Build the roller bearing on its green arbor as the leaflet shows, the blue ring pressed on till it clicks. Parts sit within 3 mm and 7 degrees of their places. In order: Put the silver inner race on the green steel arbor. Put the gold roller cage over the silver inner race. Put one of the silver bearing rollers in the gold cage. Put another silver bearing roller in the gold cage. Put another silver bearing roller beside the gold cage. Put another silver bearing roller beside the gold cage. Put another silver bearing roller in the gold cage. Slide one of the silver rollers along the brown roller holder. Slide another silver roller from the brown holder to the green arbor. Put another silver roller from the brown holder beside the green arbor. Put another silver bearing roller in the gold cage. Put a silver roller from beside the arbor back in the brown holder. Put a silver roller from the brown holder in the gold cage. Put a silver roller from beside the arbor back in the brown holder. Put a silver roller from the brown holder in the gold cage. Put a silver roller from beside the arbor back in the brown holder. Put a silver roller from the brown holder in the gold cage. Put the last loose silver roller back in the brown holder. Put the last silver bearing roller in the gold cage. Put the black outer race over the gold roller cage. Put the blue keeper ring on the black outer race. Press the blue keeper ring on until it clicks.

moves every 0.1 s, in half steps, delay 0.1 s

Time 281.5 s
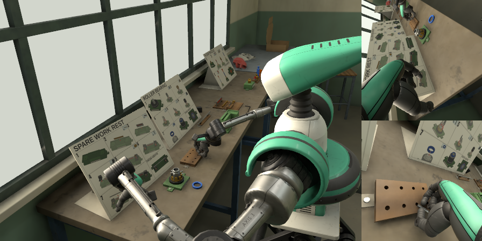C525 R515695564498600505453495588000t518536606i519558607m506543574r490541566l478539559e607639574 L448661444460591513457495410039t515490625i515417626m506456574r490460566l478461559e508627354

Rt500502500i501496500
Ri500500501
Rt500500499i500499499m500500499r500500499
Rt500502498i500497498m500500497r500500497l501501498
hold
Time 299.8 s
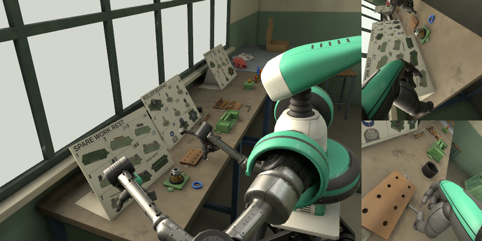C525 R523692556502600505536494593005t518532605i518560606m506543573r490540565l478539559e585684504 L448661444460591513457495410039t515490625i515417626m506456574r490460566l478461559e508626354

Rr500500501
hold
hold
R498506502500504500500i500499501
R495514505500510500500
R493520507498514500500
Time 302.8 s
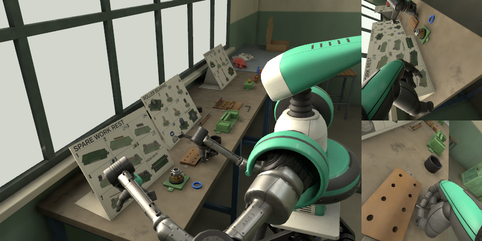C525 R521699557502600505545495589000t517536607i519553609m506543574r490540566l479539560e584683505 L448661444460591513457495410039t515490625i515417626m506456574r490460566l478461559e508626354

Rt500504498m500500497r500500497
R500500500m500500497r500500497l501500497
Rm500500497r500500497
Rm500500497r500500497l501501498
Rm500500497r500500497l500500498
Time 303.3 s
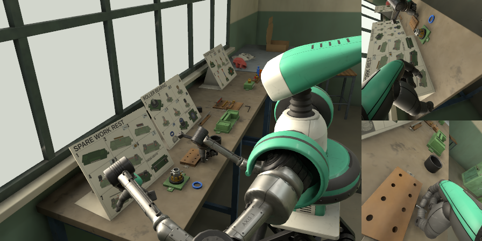C525 R521699557502600505545495589000t518535606i519553608m506543570r490540562l479539556e584683505 L448661444460591513457495410039t515490625i515417626m506456574r490460566l478461559e508626354

R500502500
Rm500500497r500501498l500501498
hold
hold
Rm500501499r500501499
R500500500
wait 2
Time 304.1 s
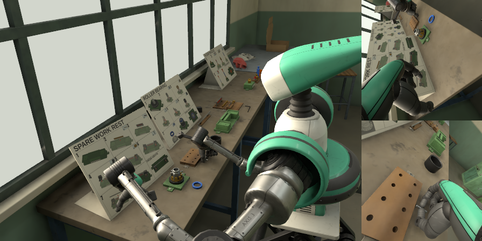C525 R521699557502600505545495589000t518536606i519553608m506544564r490541558l479541552e584683505 L448661444460591513457495410039t515490625i515417626m506456574r490460566l478461559e508626354

hold
R500496500
R500492500500500498500
R500486500e489496492
R502484500e488496486
R500482500e488496488
R500480500e488496490
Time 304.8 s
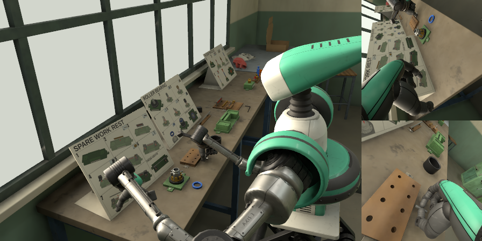C525 R521697557503600505545495589000t517536606i519553608m506544564r490541558l479541552e582683504 L448661444460591513457495410039t515490625i515417626m506456574r490460566l478461559e508626354

R500482500e489494492
R502486500e491496492
R500492500
R500496500
hold
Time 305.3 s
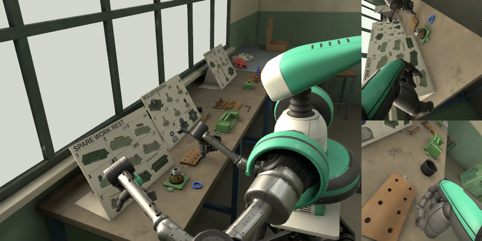C525 R521693557503600505545495589000t517536606i519553608m506544564r490541558l479541552e580682501 L448661444460591513457495410039t515490625i515417626m506456574r490460566l478461559e508626354

hold
hold
R501498506500492500500e512504514
R500498512500480502500e523508531
R498496520499472504500e533512541
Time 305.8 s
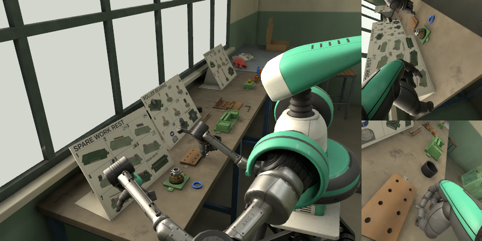C525 R521692558502600505541495591000t517536606i519553608m506544564r490541558l479541552e580682503 L448661444460591514457495410039t515490625i515417626m506456574r490460566l478461559e508626354

R498496522499466504500e538512546
R500494524501464504500e540510538
R500494524501464504500
R500494524499464506500
R498496524499462506500
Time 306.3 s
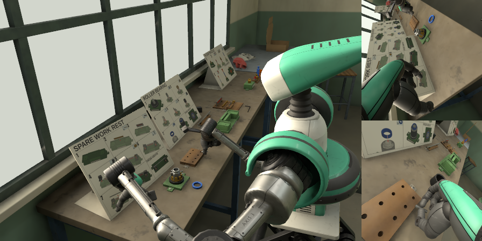C525 R521691565497600504508496600000t517536606i519553608m506544564r490541558l479541552e591685513 L448661444460591514457495410039t515490625i515417626m506456574r490460566l478461559e508626354

R499496526501464504500e540502536
R500496524501464504500e548498551
R500496524501464504500e549494554
R500500522499466504500e542494538
R499510516499476504500e531498518
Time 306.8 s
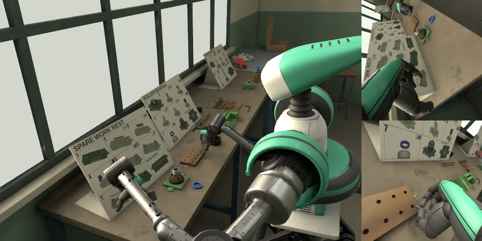C525 R520691571492600503478495597000t517536606i519553608m506544564r490541558l479541552e600685522 L448661444460591513457495410039t515490625i515417626m506456574r490460566l478461559e508626354

R499518508500488502500
R500514502
R500506500500500502500
hold
hold
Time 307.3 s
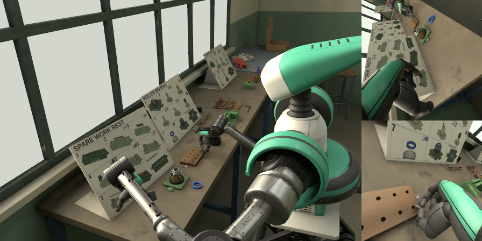C525 R520694572490600502470495595000t517536606i519553608m506544564r490541558l479541552e605684524 L448661444460591513457495410039t515490625i515417626m506456574r490460566l478461559e508626354

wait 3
R502502500
R504506501
R504506501
R502504500
hold
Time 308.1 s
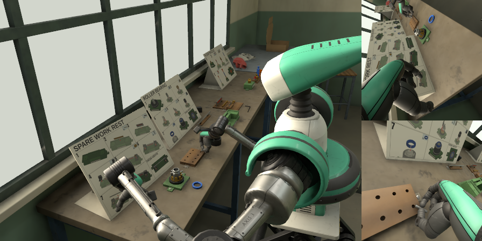C525 R520695572490599502470495595000t517536606i519553608m506544564r490541558l479541552e606685524 L448661444460591513457495410039t515490625i515417626m506456574r490460566l478461559e508626354

hold
hold
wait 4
R502500498
R502502498
hold
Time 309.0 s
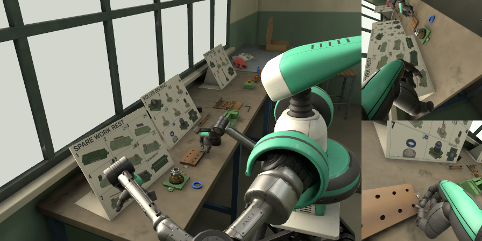C525 R520695572490599502470495595000t518536606i519553608m506544564r490541558l479541552e606685524 L448661444460591513457495410039t515490625i515417626m506456574r490460566l478461559e508626354

hold
hold
Rt500502499r500501500
Rt500501500i500499500
Rt500499500i500501500r500499500
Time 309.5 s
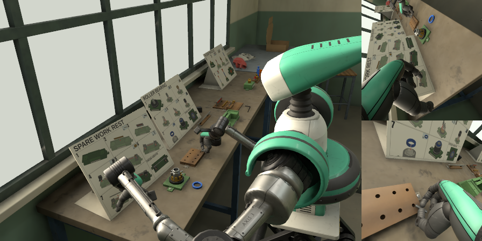C525 R521695572490599502471495595000t517536606i519553608m506544564r490542558l479541552e606685523 L448661444460591513457495410039t515490625i515417626m506456574r490460566l478461559e508626354

Rt500499500i500502500r500499500
Rt500498500i500503500
Rt500496500i499506500m500500502r500500501l500500501
Rt500496500i499507500m500499505r500500502l500498503
Rt500498500m500500506r499501504
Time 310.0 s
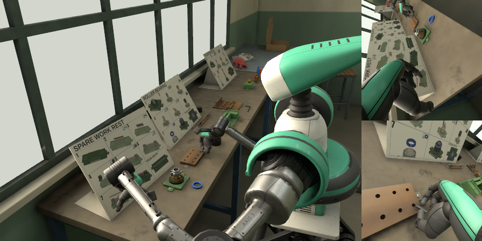C525 R521695572490599502470495595005t517532606i518559608m506544567r491541559l479540554e606685523 L448661444460591513457495410039t515490625i515417626m506456574r490460566l478461559e508626354

Rm500500506r499500504l501498503
Rm500500502r500500504l500500502
Rm500500502r500500502l500500502
Rm500500502r500500502l500500502
Rr500500502
Rm500500502l501500502
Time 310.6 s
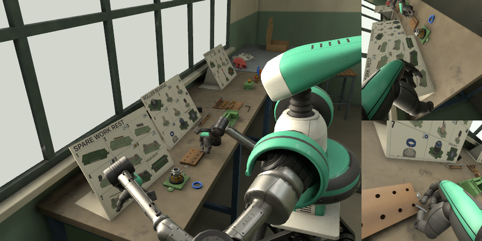C525 R521695572490599502470495595007t517531606i518562608m506544573r490541565l479538558e606685523 L448661444460591513457495410039t515490625i515417626m506456574r490460566l478461559e508626354

Rr500499501
R500498500r500499501l500501501
R500494500
R500490500
R500486500
R500480500
R500474500
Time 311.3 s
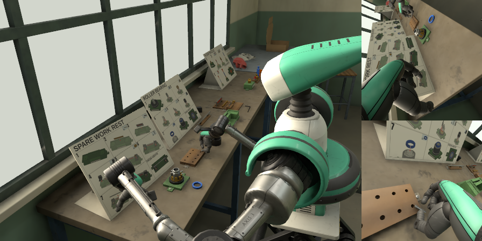C525 R520693572490599502471495595007t517531606i518562608m506543574r490540566l479539560e605684524 L448661444460591513457495410039t515490625i515417626m506456574r490460566l478461559e508626354

R500470500
R500468500
R500472500
R502478500
hold
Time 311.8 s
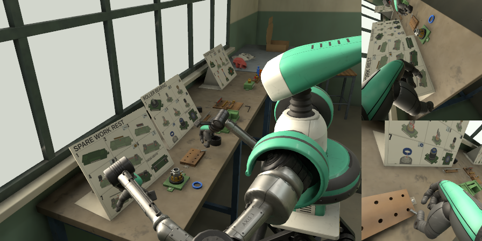C525 R520686572490599502471495595007t517531606i518562608m506543574r490540566l479539560e601684526 L448661444460591513457495410039t515490625i515417626m506456574r490460566l478461559e508626354

R500496500
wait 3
Rt500500502i499502502
Rt501493509i498510511
Rt501480517i497526517
Rt499466515i497534512
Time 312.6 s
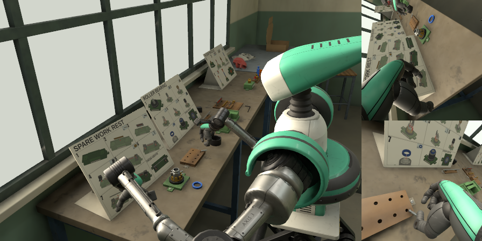C525 R520685572490599502470495595015t518527612i516570617m506544574r490540566l479539560e601684526 L448661444460591513457495410039t515490625i515417626m506456574r490460566l478461559e508626354

Rt498467507i500528503
Rt498478500i501516498
Rt498489499i501507499
hold
hold
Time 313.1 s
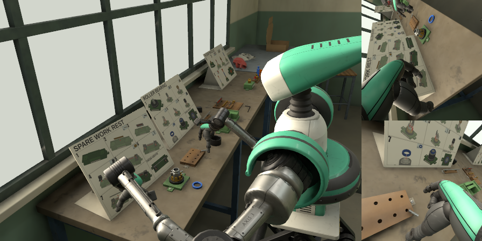C525 R520685572490599502470495595072t515488623i515606624m506544574r490540566l479539560e601684526 L448661444460591513457495410039t515490625i515417626m506456574r490460566l478461559e508626354

hold
R504498501499500508500t500505502i500495502
R506500501497502518500t500511502i500489502
R510500500492504531500t500512501i500489501e547508474
R514502501490506543500t500511500i500488500e571504476
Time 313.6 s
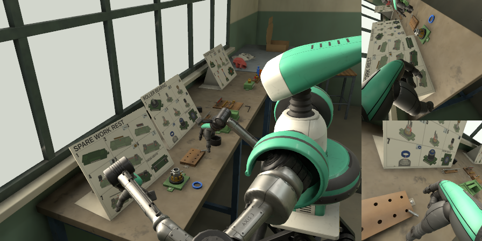C525 R521685572482598500472495596061t515494624i515597626m506544574r490540566l479539560e606685523 L448661444460591513457495410039t515490625i515417626m506456574r490460566l478461559e508626354

R518502501489506547500i499490500e584500473
R516504501489506549500i499489500e585494471
R514502501489506549500t500503499i500489500e581490466
R514504501489506547500t500509500i500489500e579486468
R512504500491506537500t500511500i500488500e558486470
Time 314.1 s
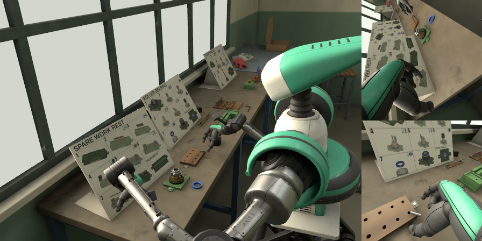C525 R523685572446584494479494598043t515504625i515581626m506544574r490540566l479539560e624684517 L448661444460591514457495410039t515490625i515417626m506456574r490460566l478461559e508626354

R508502501493504525500t500509500i500487500
R504500501497502514500t500509500
Rt500510500i500493500
Rt500511500
Rt500512500
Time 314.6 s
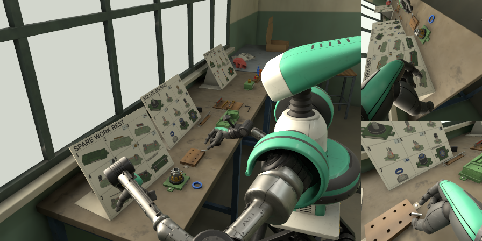C525 R525685572430571492484494598017t515521625i515564626m506544574r490540566l479539560e632682512 L448661444460591513457495410039t515490625i515417626m506456574r490460566l478461559e508626354

Rt501511497i502488496m500500499r500500499l500500499
Rt500502499i500499499m499500500r499500500l501500500
Rt500501500m499500500r500500501
Ri499506502m500500501r500500501
Rm501500500
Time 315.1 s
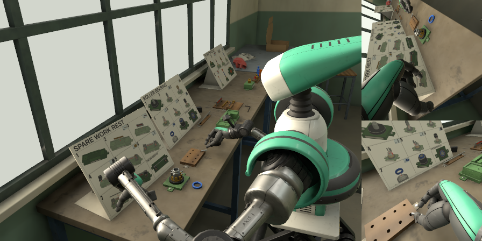C525 R525685572430571492484494598006t515531624i516559624m506544574r490540566l479539560e632682512 L448661444460591513457495410039t515490625i515417626m506456574r490460566l478461559e508626354

hold
hold
R500508500e507496505
R500516500498500502500e513494506
R500522500
R500520500
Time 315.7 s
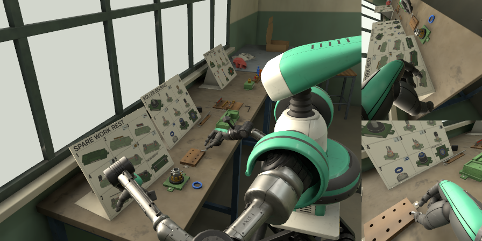C525 R524687572429570492484495599006t515532624i515562626m507544575r490540566l479539560e633681512 L448661444460591513457495410039t515490625i515417626m506456574r490460566l478461559e508626354

R500512500
hold
hold
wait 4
R502506500
R504512501500498500500
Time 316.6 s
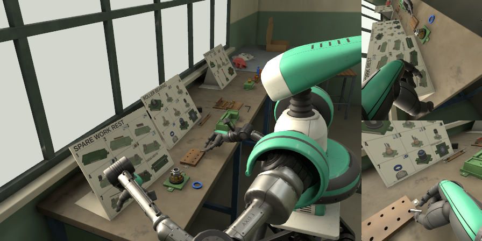C525 R525690572429570492484495599006t515532624i515562626m507544575r490540566l479539560e634681511 L448661444460591513457495410039t515490625i515417626m506456574r490460566l478461559e508626354

R504514501
R502514500
hold
hold
hold
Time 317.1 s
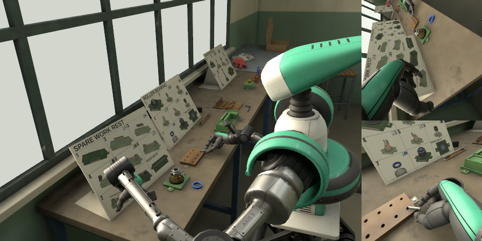C525 R525692572430570491483495598006t515532624i515562626m507544575r490540566l479539560e635681511 L448661444460591513457495410039t515490625i515417626m506456574r490460566l478461559e508626354

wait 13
R500500500500502498500
hold
R500500500
hold
hold
hold
hold
hold
hold
R500500500502500502500
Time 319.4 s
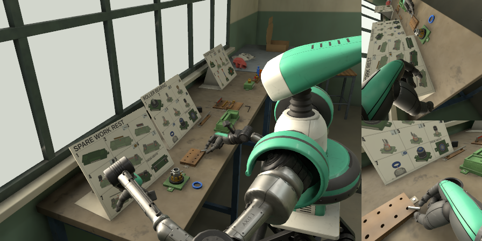C525 R525693572430571492484495599006t515532624i515562626m507544575r490540566l479539560e635681511 L448661444460591513457495410039t515490625i515417626m506456574r490460566l478461559e508626354

R500498500502498502500
hold
hold
R502500502
hold
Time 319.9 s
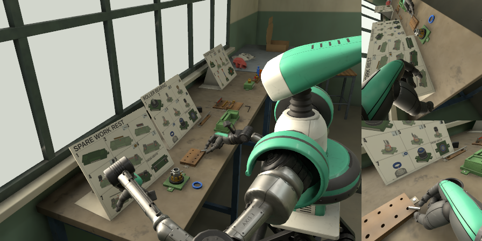C525 R525692572429570492483494598006t515532624i515562626m507544575r490540566l479539560e635681511 L448661444460591513457495410039t515490625i515417626m506456574r490460566l478461559e508626354

R500500500
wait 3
Rt500505500i501494500
hold
Rt500505500i501494500
Rt500504500i501494500
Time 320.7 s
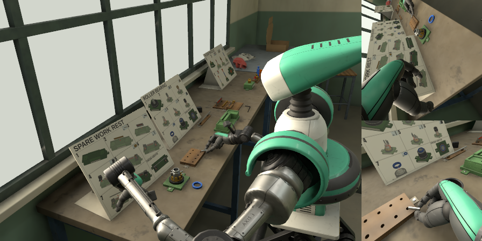C525 R525692572429570492483494598000t516536624i516557626m507544574r490540566l479539560e635681511 L448661444460591513457495410039t515490625i515417626m506456574r490460566l478461559e508626354

Rt499504500
Rt500503499i501495498m500500499r500500499l500500499
Rt500504498i500495497m500500497r500500497l500500498
Rt501504498l500500497
Ri500497499m500500497r500500497
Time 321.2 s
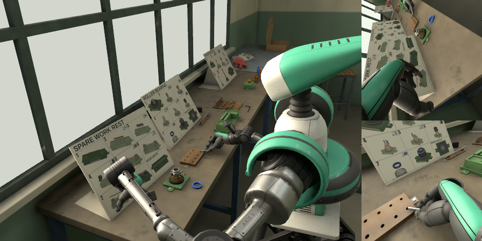C525 R525692572429570492483494598000t515536624i516555625m507544572r490540564l479539558e635681511 L448661444460591513457495410039t515490625i515417626m506456574r490460566l478461559e508626354

Rm500500497l500500498
hold
Rm500500498r500501498l500501498
hold
hold
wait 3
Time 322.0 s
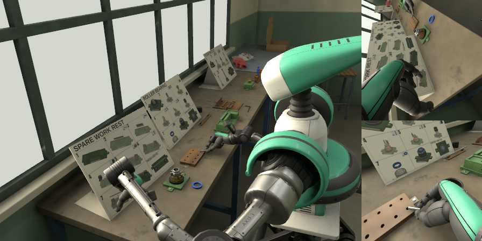C525 R525692572429570492483494598000t515537624i516555626m507544568r490541561l478540555e635681511 L448661444460591513457495410039t515490625i515417626m506456574r490460566l478461559e508626354

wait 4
R500498500
R500496500
R500492500
hold
hold
hold
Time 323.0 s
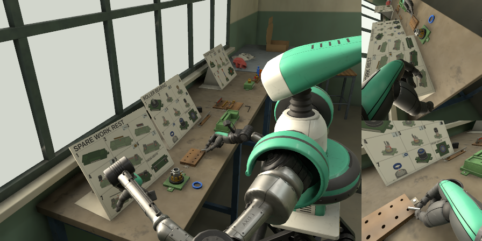C525 R525691572429570492483494598000t515537624i516555626m507544568r490541561l478540555e635681511 L448661444460591513457495410039t515490625i515417626m506456574r490460566l478461559e508626354

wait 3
R502484500
R502466500
R500452500
R500446498
R500444498e489500526
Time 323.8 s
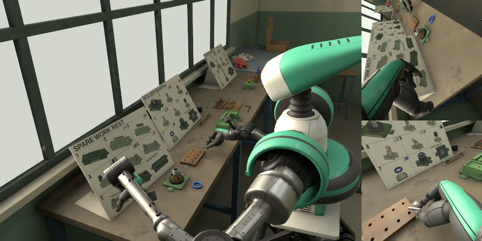C525 R525684572429570492483494598000t515537624i516555626m507544568r490541561l478540555e634681514 L448661444460591513457495410039t515490625i515417626m506456574r490460566l478461559e508626354

R500444500e488500530
R498444498502496498500e486500534
R497446493505490497500e489496541
R489456484514472490500e504484558
R482470474523452486500e517470574
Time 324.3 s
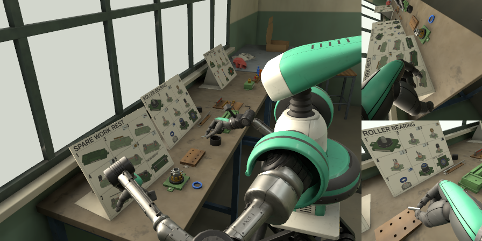C525 R525671572430571491480493598000t515537624i516555626m507544568r490541561l478540555e631681521 L448661444460591513457495410039t515490625i515417626m506456574r490460566l478461559e508626354

R476484465532438481500e523458586
R473494458536430478500
R472498454537426476500
R472500454537424476500
R470498452536424478500
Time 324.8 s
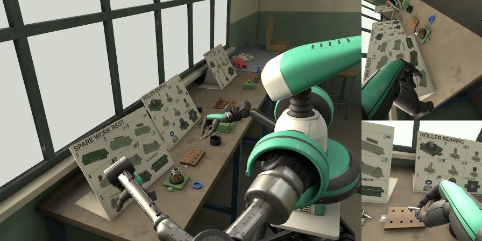C525 R519667562453586481430477568000t515537624i516555626m507544568r490541561l478540555e635670543 L448661444460591513457495410039t515490625i515417626m506456574r490460566l478461559e508626354

R470498452536424478500
R472498452538426481500
R474500453537424484500e443450557
R474500451538424495500e445474535
R475500449535422506500e452492518
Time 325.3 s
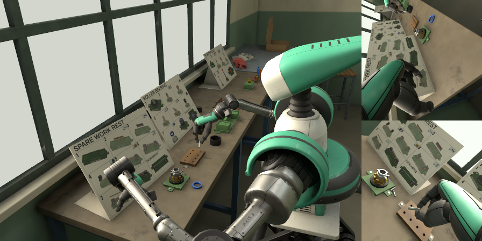C525 R512667549483598493402482492000t515537624i516555626m507544568r490541561l478540555e621652566 L448661444460591513457494410039t515490625i515417626m506456574r490460566l478461559e508626354

R477500449531422518500
R479500449526422527500
R480502452522424535500
R480502454519424540500
R480502456517424540500
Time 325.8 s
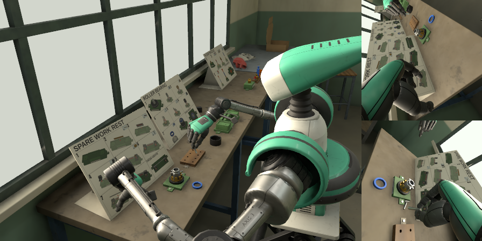C525 R506667536463593502436476427000t515537624i516555626m507544568r490541561l478540555e615654566 L448661444460591513457494410039t515490625i515417626m506456574r490460566l478461559e508626354

R479502458517426540500
R479504458519426540500
R479504460519426540500
R480502464518430538500
R481504468514438533500
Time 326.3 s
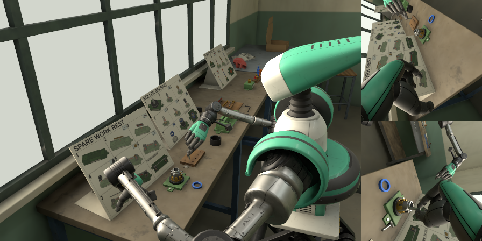C525 R499667524436575482504480402000t515537624i516555626m507544568r490541561l478540555e602661562 L448661444460591513457494410039t515490625i515417626m506456574r490460566l478461559e508626354

R482514476510458522500
R484524485506476513500
R487530492
R489532496502498502500
R490532498
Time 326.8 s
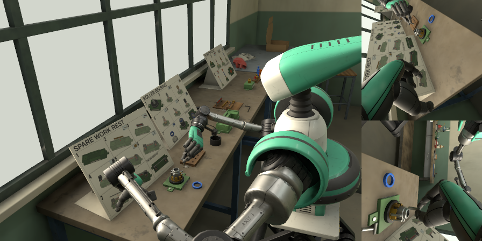C525 R495671519433567468533489406000t515537624i516555626m507544568r490541561l478540555e595663559 L448661444460591513457494410039t515490625i515417626m506456574r490460566l478461559e508626354

R492528497
R494516497
hold
hold
hold
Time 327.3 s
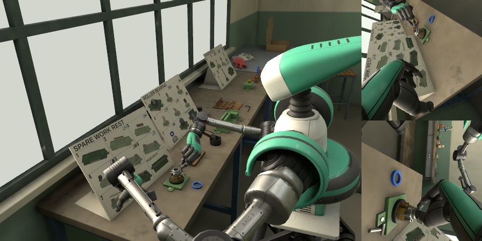C525 R493677518432567469533490406000t515537624i516555626m507544568r490541561l478540555e595664557 L448661444460591513457495410039t515490625i515417626m506456574r490460566l478461559e508626354

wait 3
R498504498502500500500
R497508495504500501500
R495508495
R496506497
hold
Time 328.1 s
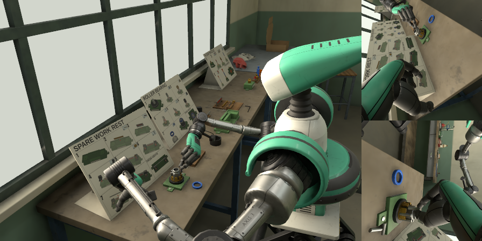C525 R492678517432567470533492406000t515537624i516555626m507544568r490541561l478540555e594665557 L448661444460591513457495410039t515490625i515417626m506456574r490460566l478461559e508626354

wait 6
R500500500
R500502500
R500502498
R500502498
R500502500
